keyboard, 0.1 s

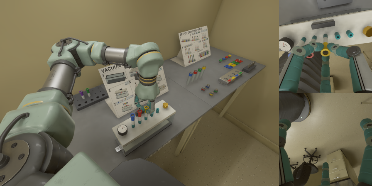R 529 170 -79, 0 100 0, 89 0 -45, 142, tips 0 -84 145, 73 42 146, -72 42 146. L 30 416 353, 1 100 -1, 56 0 83, 8, tips 0 12 145, 11 -6 145, -10 -6 146. Base. Head 35 42. Camera 611, 0 68 74, 100 0 0

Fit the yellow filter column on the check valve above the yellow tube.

L> x2
